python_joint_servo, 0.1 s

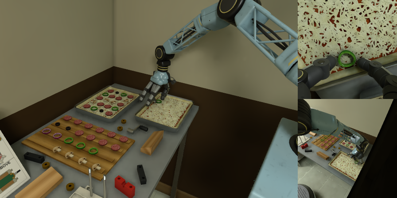R joints 40 66 21 68 -23 50 -95, 795 -401 928, 1 2 -100, 19 98 3, 39, tips 0 -33 176, 30 112 166, 0 29 178, -30 112 166. Torso joints 667. Camera 175 573 1515, 51 -72 -46, -79 -61 8
arm.servo_j([0.705, 1.156, 0.368, 1.190, -0.410, 0.868, -1.651])
arm.gripper.move(0.039)
arm.move_thumb(0.000, -0.033, 0.176)
arm.move_index(0.030, 0.112, 0.166)
arm.move_middle(0.000, 0.029, 0.178)
arm.move_ring(-0.030, 0.112, 0.166)
torso.move(0.667)

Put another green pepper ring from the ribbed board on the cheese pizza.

arm.servo_j([0.706, 1.151, 0.369, 1.191, -0.409, 0.872, -1.651])
arm.gripper.move(0.042)
arm.move_thumb(0.000, -0.034, 0.176)
arm.move_index(0.030, 0.122, 0.159)
arm.move_middle(0.000, 0.031, 0.178)
arm.move_ring(-0.030, 0.122, 0.159)
